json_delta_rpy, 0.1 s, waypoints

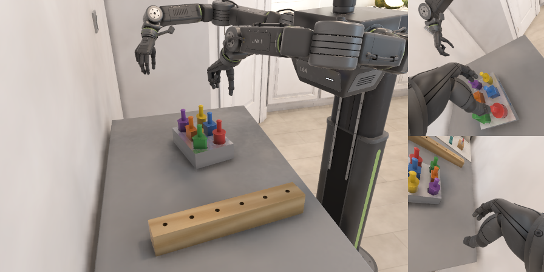R 541 -453 239, 0 0 -100, 70 72 0, 48, tips 13 9 105, 20 70 106, 5 70 105, -8 34 55, -18 33 50. L 410 -115 238, -1 -2 -100, -16 99 -2, 65, tips 13 0 104, 20 -78 105, 5 -78 105, -8 -33 55, -18 -33 49. Base. Camera 900 760 610, -38 -79 -47, -89 45 -4

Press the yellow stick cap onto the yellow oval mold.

{"right": {"position": {"x": 0.0, "y": 0.0, "z": -0.5}, "rotation": {"roll": 0.1, "pitch": 0.1, "yaw": 0.7}, "grip": 0.60, "thumb": {"thumb_x": 0.1, "thumb_y": 0.3, "thumb_z": 0.0}, "index": {"index_x": 0.0, "index_y": 0.2, "index_z": 0.0}, "middle": {"middle_x": 0.0, "middle_y": -0.2, "middle_z": 0.0}, "ring": {"ring_x": 0.0, "ring_y": 0.1, "ring_z": -1.4}, "little": {"little_x": 0.1, "little_y": 0.0, "little_z": 0.1}}, "left": {"position": {"x": -9.7, "y": 48.9, "z": 9.3}, "rotation": {"roll": 0.8, "pitch": 0.1, "yaw": 11.5}, "grip": 0.81, "thumb": {"thumb_x": 0.1, "thumb_y": 0.7, "thumb_z": -0.2}, "index": {"index_x": 0.0, "index_y": -0.2, "index_z": 0.0}, "middle": {"middle_x": 0.0, "middle_y": -0.2, "middle_z": 0.0}, "ring": {"ring_x": 0.0, "ring_y": -0.2, "ring_z": 0.1}, "little": {"little_x": 0.3, "little_y": -0.1, "little_z": -0.8}}, "base": {"forward": 0.4, "left": -0.7, "turn_left": 0.0}}
